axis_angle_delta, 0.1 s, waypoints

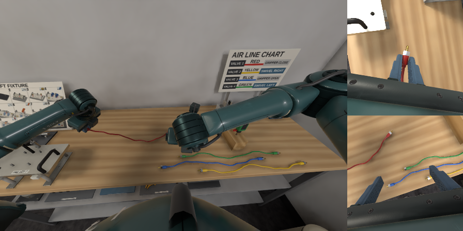R 389 -26 206, 53 -3 -85, -3 -100 2, 102. L 466 432 164, 15 48 -86, 96 -26 3, 14. Base. Camera 114 5 562, 76 4 -65, 5 -100 0

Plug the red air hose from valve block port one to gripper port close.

right position: 0.9 -2.7 -0.3; rotation: -0.09 -0.45 0.89 1.2
left position: 0.0 0.1 0.0; rotation: -0.40 0.17 0.90 0.3; gripper: 0.0
base: 0.0 0.0 0.0
